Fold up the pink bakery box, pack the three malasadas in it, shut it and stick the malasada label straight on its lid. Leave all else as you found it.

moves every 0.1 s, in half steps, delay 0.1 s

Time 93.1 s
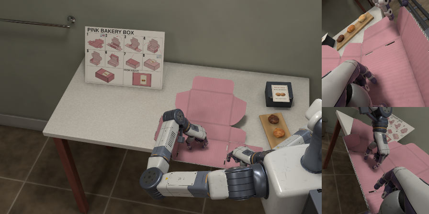C546 R554868515477596513445476580033t515514624i515580626m506544574r490540566l479539559e647836537 L517880552498600501400498490028t515484624i515425625m506456574r490460566l479461560e473837475

R497500503 Li500495501
hold
Li500494501
hold
Li499493501
R497512506500504500500
R494530508503508497500
R493538510503510494500 Li500492501
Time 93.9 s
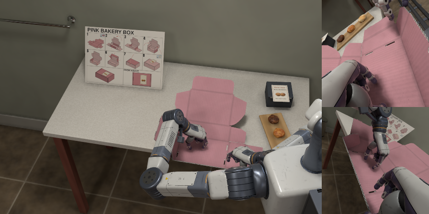C546 R554868515477596514446475580033t515514624i515580626m506544574r490540566l479539559e646836537 L517880552498600501400498490028t515484624i515424625m506456574r490460566l479461560e473836475

R493526513500508494500
R496510515496502496500
R498496524494498497500
R500482534494492500500e527476516 Li500492501
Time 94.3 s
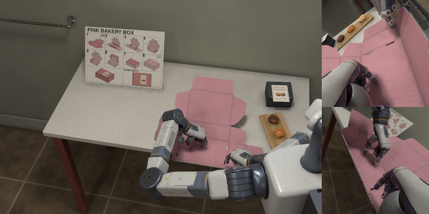C546 R553873517481597515449477583033t515514624i515580626m506544574r490540566l479539559e644838536 L517880552498600501400498490029t515484624i515423625m506456574r490460566l479461560e473836475

R501470547494482503500e546460525
R494466554496472504500e556454526
R479468553494464506500e551454521 Li499491501
R461472549493460507500
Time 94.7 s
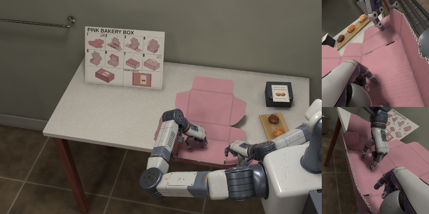C546 R552868525478597509440479577035t515512624i515580626m506544574r490540566l479539559e653832540 L517880552498600501400498490029t515484624i515423625m506456574r490460566l479461560e473837475

R450480540493460507500
R442488529493460507500
R436494520491460506500t500503501 Li500490500
R435502508491462506500
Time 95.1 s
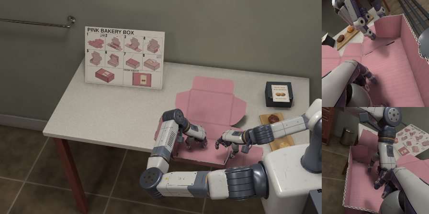C546 R543864532474596498421480558035t515511624i515580626m506544574r490540566l479539559e656824542 L517880551498600501400498490029t515484624i515423626m506456574r490460566l479461560e473836475

R436510498491462506500t501504501e457474505
R445516489491468506500t501504500e458478502
R455518485493478504500 Li499490501
R465520478497486503500t501503499
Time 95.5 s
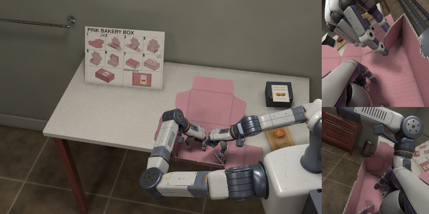C546 R531865531473595485409480536034t515513625i515580626m506544574r490540566l479539559e648818544 L517880552498600501400498490029t515484624i515423625m506456574r490460566l479461560e473836475

R472520474499494501500
R481518477
R487516484
R494510491t501500500
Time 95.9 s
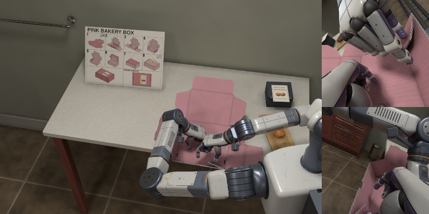C546 R525868526473595482407479531031t515515624i515580626m506544574r490540566l479539559e642821542 L517880552498600501400498490029t515484624i515423625m506456574r490460566l479461560e473836475

R499504501t500499500
R510494516
R524480536t500498500
R539474543501510499500 Li500490501
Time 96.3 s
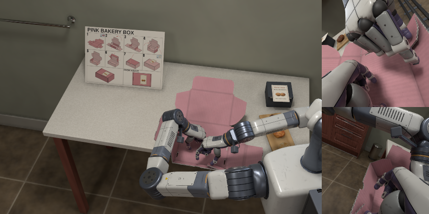C546 R525868525473594482407479531032t515515624i515580626m506544574r490540566l479539559e642821542 L517880551498600501400498490029t515484624i515423625m506456574r490460566l479461560e473836475

R550478540504524496500
R558486525507534496500
R559492512507538496500e542518498
R558500499507540496500e533520496
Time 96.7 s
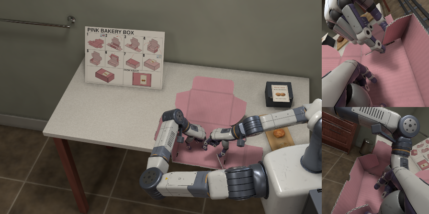C546 R535864532472595489412479543033t515514624i515580626m506544574r490540566l479539559e652820543 L517880552498600501400498490029t515484624i515423626m506456574r490460566l479461560e473836475

R560506490509540494500 Li499489500
R547510488506532494500
R523506495
hold
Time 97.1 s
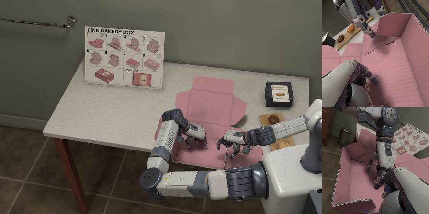C546 R547864531473596501426479564033t515514624i515580626m506544574r490540566l479539559e657825542 L517880552498600501400498490029t515484624i515423625m506456574r490460566l479461560e473836475

hold
hold
hold
hold
R500504503
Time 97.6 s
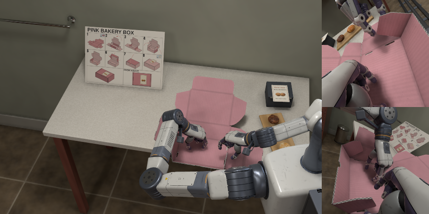C546 R548864531474597502427479565033t515514624i515580626m506544574r490540566l479539559e657825542 L517880552498600501400498490029t515484624i515422625m506456574r490460566l479461560e473836475

R500504503500502500500
hold
hold
hold
R519458482524482490500 Li500489501
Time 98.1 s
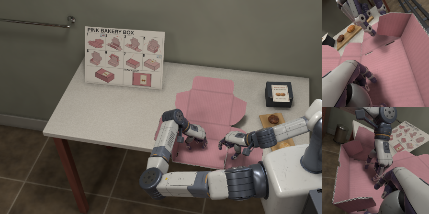C546 R548864531474597502428479566033t515514624i515580626m506544574r490540566l479539559e657826542 L517880552498600501400498490029t515484624i515422625m506456574r490460566l479461560e473836475

R540424467547466482500
R553438485558470482500e515418519
R556478523558484488500e530450507
R560504567557494495500e558480499
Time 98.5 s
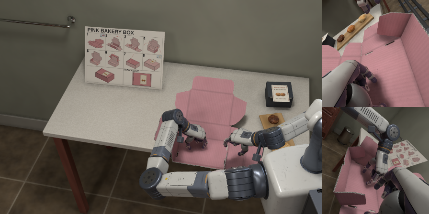C546 R555853527480595525416471546033t515514624i515580626m506544574r490540566l479539559e658814545 L517880552498600501400498490030t515484624i515422626m506456574r490460566l479461560e473836475

R559516598554498501500e579498493
R554532607548498503500e581512486
R542546598541498505500e568528481
R533562588532500505500e553542480 Li499489500
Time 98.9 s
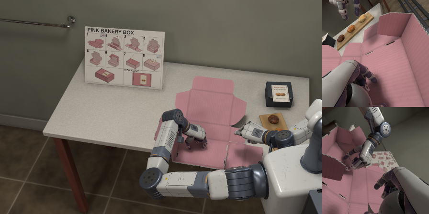C546 R567855545480579558415456529033t515514624i515580626m506544574r490540566l479539559e673812544 L517880552498600501400498490029t515484624i515422626m506456574r490460566l479461560e473836475

R526572581524500505500
R517574570513500502500
R506570558 L500524500
R485548542e484520498
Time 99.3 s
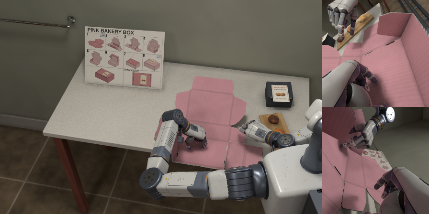C546 R573868562478566571416450521033t515514624i515580626m506544574r490540566l479539559e681821540 L517880552498600501400498490029t515484624i515422625m506456574r490460566l479461560e473837475

R464522526e465508507
R457496508499498499500e462492512
R463480491496498496500
R466462480493498493500
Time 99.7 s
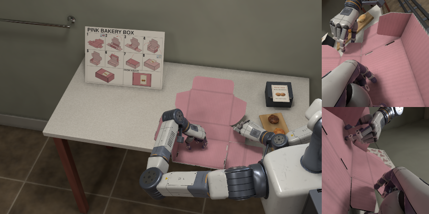C546 R568874567478566571416450520034t515513624i515580626m506544574r490540566l479539559e676824540 L517880552498600501400498491029t515484624i515422625m506456574r490460566l479461560e473836475

R462454475490496490500
R451456481489496489500e450448521
R442466489489496489500t501504501e440446519
R435476499489496489500
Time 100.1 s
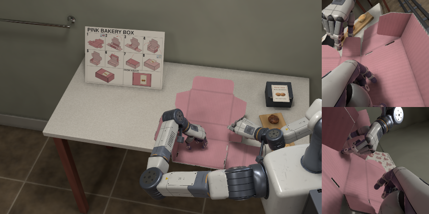C546 R560865562481572567412457521036t515511624i515580626m506544574r490540566l479539559e668816544 L517880552498600501400498490029t515484624i515423625m506456574r490460566l479461560e473836475

R432486508486496488500
R432500519486498488500t501503500
R436512526489498489500e436476501
R443522530489496489500t500503499e435482496
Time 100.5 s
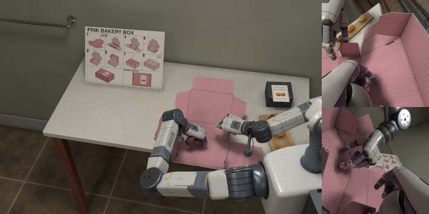C546 R547862563486579560409466522034t515513625i515580626m506544574r490540566l479539559e654808546 L517880552498600501400498491029t515484624i515422625m506456574r490460566l479461560e473836475

R451528533489496491500e448488495 Li499489501
R468530536493498496500
R484532535
R492530532t500501500
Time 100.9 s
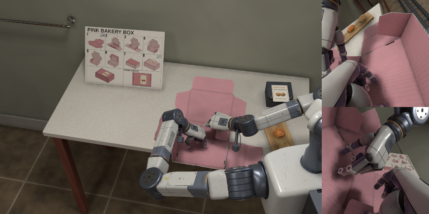C546 R537867568490583554406474523032t515515624i515580626m506544574r490540566l479539559e643805545 L517880552498600501400498491029t515484624i515422626m506456574r490460566l479461560e473836475

R495528527
R497518517t500499500
R500506506
R504486487
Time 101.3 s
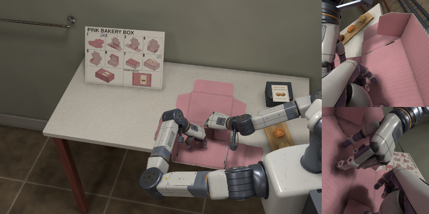C546 R536872573490583554406474523032t515515624i515580626m506544574r490540566l479539559e642809545 L517880552498600501400498491029t515484624i515422626m506456574r490460566l479461560e473836475

R510468470
R522460462503502503500t500499500
R534464464506502506500e540488506 Li499489500
R549478470510502510500e552502505
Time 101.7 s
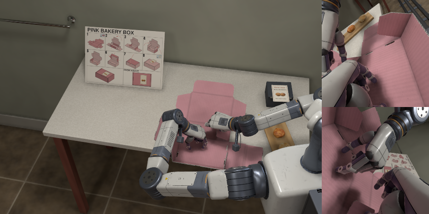C546 R539866568489583555407473523033t515514624i515580626m506544574r490540566l479539559e645806545 L517880552498600501400498491029t515484624i515422626m506456574r490460566l479461560e473836475

R557490478511502511500
R564502485511504511500
R561506491510504510500
R540508498506502506500
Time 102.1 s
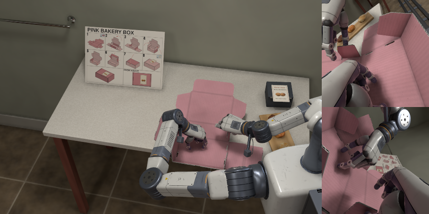C546 R550862562484577562409464522033t515514624i515580626m506544574r490540566l479539559e658809546 L517880552498600501400498491029t515484624i515422625m506456574r490460566l479461560e473836475

R513506502
hold
hold
hold
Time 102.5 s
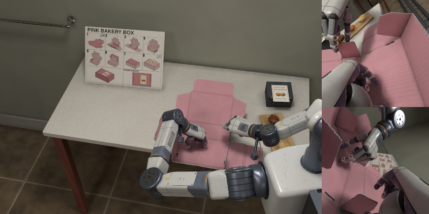C546 R555862561482575564411460521033t515514624i515580626m506544574r490540566l479539559e663812545 L517880552498600501400498491029t515484624i515422625m506456574r490460566l479461560e473836475

hold
R500502506
hold
R500504506
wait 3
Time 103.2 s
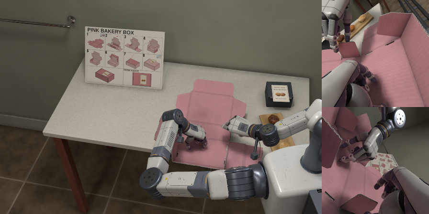C546 R555863561482575564411461521033t515514624i515580626m506544574r490540566l479539559e663812545 L517880552498600501400498491029t515484624i515422625m506456574r490460566l479461560e473836475

R503470494467506504500t500488500i500512500e510458504
R509440483435512508500t500485500i500514500e518426504
R512428480422516512500e530422502
R514438486423518513500
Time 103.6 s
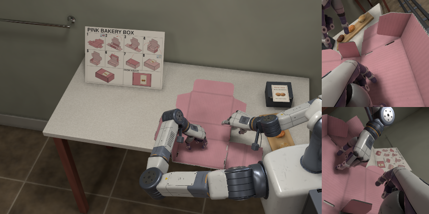C546 R556855558482589541414466537051t515502624i515592626m506544574r490540566l479539559e665804546 L517880552498600501400498491029t515484624i515422625m506456574r490460566l479461560e473836475

R513454496428520517500
R513470504433522520500i500501500
R515490510439524523500
R520504512442528526500e545534489
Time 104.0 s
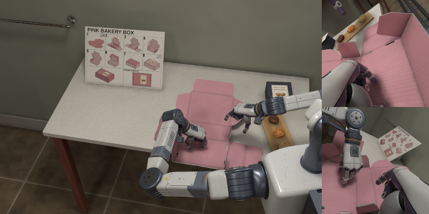C546 R559846555472596498425480563055t515499624i515595626m506544574r490540566l479539559e673798545 L517880552498600501400498491029t515484624i515422625m506456574r490460566l479461560e473836475

R530516502446534530500e558552482
R540518492449542536500
R540520481451548539500
R531516478453552540500
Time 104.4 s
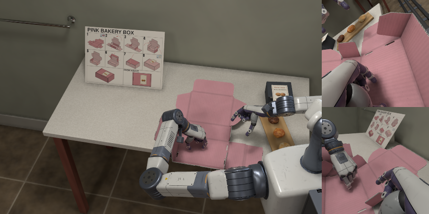C546 R565848553447581474448493585055t515499624i515595626m506544574r490540566l479539559e685808541 L517880552498600501400498491029t515484624i515422625m506456574r490460566l479461560e473836475

R517514480457554542500
R506514492461554543500
R494520514465554548500 Li500489500
R488532539470556552500e478632429
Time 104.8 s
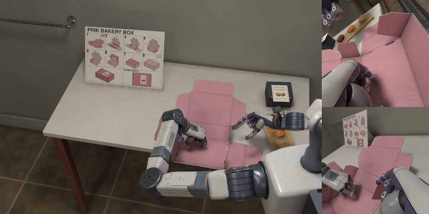C546 R567849549417552481484510598055t515499624i515595626m506544574r490540566l479539559e693831531 L517880552498600501400498491029t515484624i515422625m506456574r490460566l479461560e473836475

R484554566475560555500
R482570576481560555500
R477568559487546541500 Li499490501
R468550534494528523500
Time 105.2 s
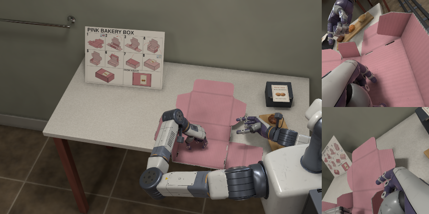C546 R564859563402516512516526595055t515499624i515595626m506544574r490540566l479539559e685860513 L517880552498600501400498490029t515484624i515422625m506456574r490460566l479461560e473836475

R456530509498512510500e440538469
R452520491e451522487
R465518484
R482518481
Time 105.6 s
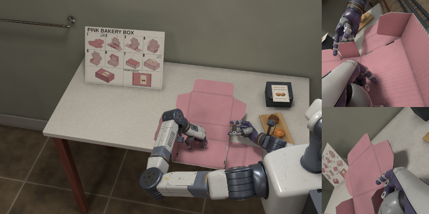C546 R556864564402509520522529593055t515499624i515595626m506544574r490540566l479539559e673870504 L517880552498600501400498491029t515484624i515422625m506456574r490460566l479461560e473836475

R492508477
R490492473
R489488469i499498500
R488490467
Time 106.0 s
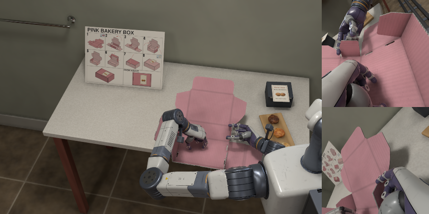C546 R554863558403509520522528593056t515499624i516596625m506544574r490540566l479539559e671873501 L517880552498600501400498491029t515484624i515423625m506456574r490460566l479461560e473836475

R489496466i498497500e492508489
R489500466e492508486
R488506464497500500500i497498500e490510481
R486508466e489510480 Li499489501
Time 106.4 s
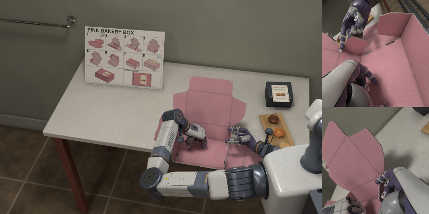C546 R552861551403509521522528593055t515499624i517595626m506544574r490540566l479539559e669875498 L517880552498600501400498490029t515484624i515422625m506456574r490460566l479461560e473836475

R486510469493500501500
R488512476489500505500i496499499
R488514481481502510500
R487516487477502511500i496501499
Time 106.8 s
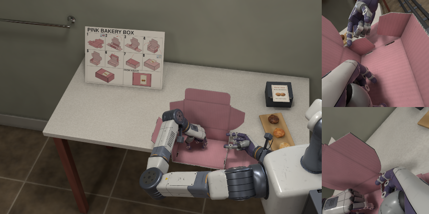C546 R550862545402508521522532592054t515499624i516592626m506544574r490540566l479539559e667877494 L517880552498600501400498490029t515484624i515422626m506456574r490460566l479461560e473836475

R490516496483502508500
R494516500i495503499
Ri494503499
Ri494504499
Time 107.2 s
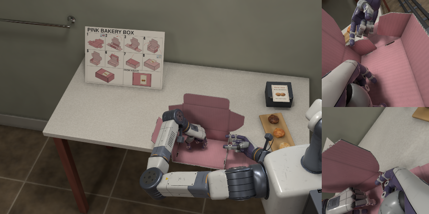C546 R549862543403504522522539589054t515499624i517592626m506544574r490540566l479539559e664878490 L517880551498600501400498490029t515484624i515423626m506456574r490460566l479461560e473836475

Ri493504499 L494514500499500504500t500503500i500486500
L476464498506500506500i500485500
L459408495515498507500e466448474
Ri492506498 L455380488523498506500i500503499e460434458
R496516499 L462398473525500503500i500510500
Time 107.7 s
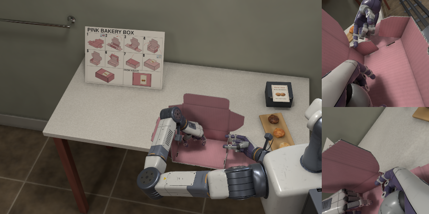C546 R549862544403504522522539589053t515499624i517591626m506544574r490540566l479539559e664879490 L513871551495600506401496490039t515486624i515409626m506456574r490460566l479461560e470832472

Ri491507497 L478442457527500499500i500509500
R497518500492500500500 L491476442528500498500i500505500
L502498428527502496500
Ri491507497 L512502421525504498500
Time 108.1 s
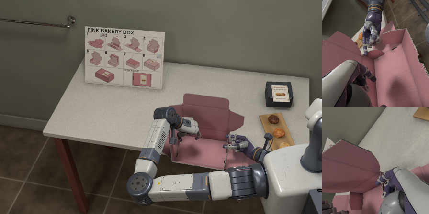C546 R549861543402504522522539589054t515499624i516592626m506544574r490540566l479539559e664879490 L508857543495597525401497489034t515487624i515419626m506456574r490460566l479461560e462818456

Ri491507497 L518504418523504497500e503316417
L524506413524502496500e524334424
L525508403527502493500e537374417
Ri491507497 L531512400530502493500e539422411
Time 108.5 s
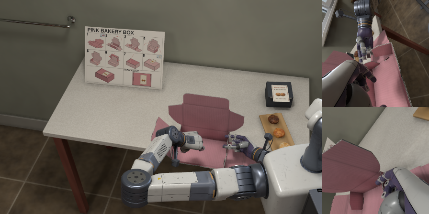C546 R549861543402503522521540589055t515499624i515593626m506544574r490540566l479539559e664878490 L512857527497591542400501491034t515487624i515420625m506456574r490460566l479461560e462783436

L538514421530502493500e528484417
Ri491508497 L546524447527504493500e512534435
L550550471521506493500e493568470
L550572482517506492500e483580500
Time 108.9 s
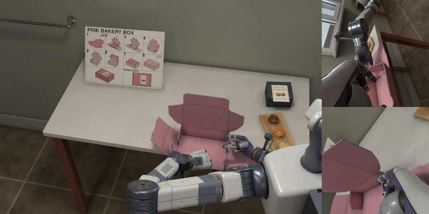C546 R549861543402503522521539589055t515499624i515594626m506544574r490540566l479539559e664878490 L520859510501580560400507493034t515487624i515420625m506456574r490460566l479461560e467777420

L540572498510504496500e478568524
L528560509504500501500
L519540523499498504500
L512522533497496506500
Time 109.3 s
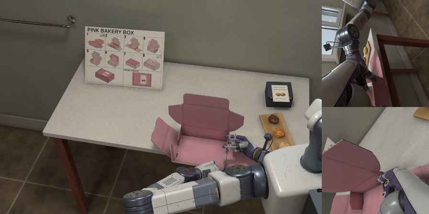C546 R549861543402503522521539589055t515499624i515594626m506544574r490540566l479539559e664879490 L528872509505574567401510496034t515487624i515420625m506456574r490460566l479461560e464791423

L508508531
L507500524497498500500
Ri491508496 L503494520496498501500
L504494518
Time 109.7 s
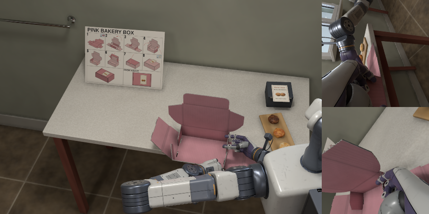C546 R549861543402503522521539589055t515499624i515594626m506544574r490540566l479539559e664879490 L531874515502575566400507494034t515487624i515420625m506456574r490460566l479461560e461791434

L503486520494500500500
L503478520492500500500
L503476517492500500500i500499500
L505486511
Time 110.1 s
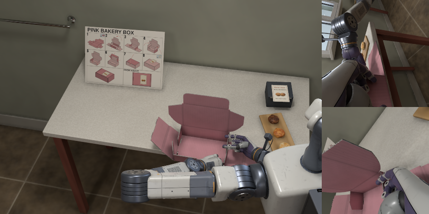C546 R549861543402503522521539589055t515499624i515594625m506544574r490540566l479539559e664879490 L531871518501578563400506493033t515487624i515420625m506456574r490460566l479461560e461785441

hold
L499500504
Li499498500
Ri490508497 Li499498500
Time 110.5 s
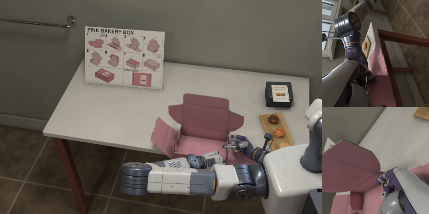C546 R549861543402503522521539589055t515499624i515594625m506544574r490540566l479539559e664879490 L532869519501579561400506494033t515487624i516421625m506456574r490460566l479461560e461782444

R500522503493500498500i490509497 L499502504
R499522504494500497500 L498500507497500500500i499498500
R497524503497500497500 L498500513494498500500
R497526503500500497500 L500500514492498500500i499498500
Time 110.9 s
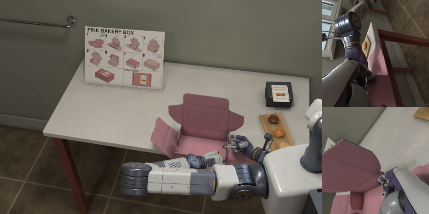C546 R549861543402504522522539590055t515499624i515595626m506544574r490540566l479539559e664879490 L532869519501579561400506494033t515487624i515420625m506456574r490460566l479461560e461782444

R497526503503500497500 L500500514493500501500
R497528503504500496500 L498500513494500500500
R497528503509500494500i492507496 L498500510494500500500
R497530503513500493500
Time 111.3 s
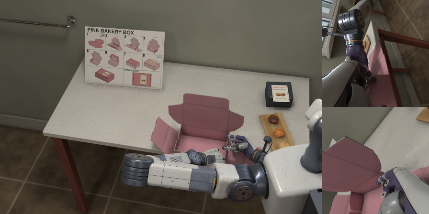C546 R548862543403504522522532592055t515499624i514595626m506544574r490540566l479539559e664879489 L532869521500582557400505493034t515487624i515420625m506456574r490460566l479461560e462778450

R497532503517500495500 L498502507
R497534503521500493500e507504487
R499534504526500492500
R500536506530500491500i493507497
